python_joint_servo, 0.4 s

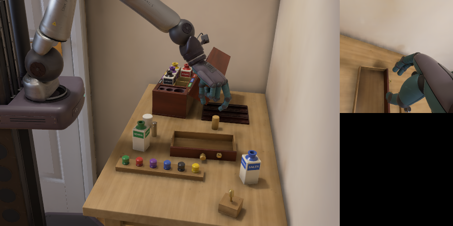R joints 5 24 3 102 -42 28 63, 591 -68 170, 0 0 -100, 84 -54 0, 49, tips 15 15 124, 24 79 126, 7 78 126, -10 40 66, -22 39 59. Torso joints 664. Base. Camera 443 -1123 667, 1 89 -45, 100 0 3
arm.servo_j([0.085, 0.412, 0.046, 1.775, -0.741, 0.486, 1.106])
arm.gripper.move(0.049)
arm.move_thumb(0.015, 0.015, 0.124)
arm.move_index(0.024, 0.079, 0.126)
arm.move_middle(0.007, 0.078, 0.126)
arm.move_ring(-0.010, 0.040, 0.066)
arm.move_little(-0.022, 0.039, 0.059)
torso.move(0.664)
base.move(0.000, 0.000, 0.000)

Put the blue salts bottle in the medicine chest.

arm.servo_j([0.298, 0.604, 0.106, 1.521, -0.635, 0.476, 0.851])
arm.move_ring(-0.010, 0.040, 0.065)
arm.move_little(-0.021, 0.039, 0.059)
